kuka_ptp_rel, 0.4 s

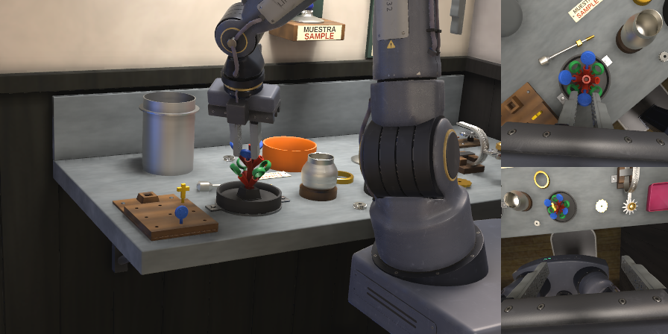R joints -35 0 3 95 -16 98 37, 306 -133 327, 0 0 -100, 0 -100 0, 110. L joints -54 26 -82 117 35 48 -92, 407 266 110, 24 -22 -95, -70 -71 -1, 20. Torso joints 502. Base. Camera -793 911 499, 84 -46 -29, -46 -88 6

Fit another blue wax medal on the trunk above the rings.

L: PTP_REL {A1 0.03, A2 0.00, A3 0.02, A4 0.03, A5 0.03, A6 -0.03, A7 -0.05}
L: GRIP(31.1)
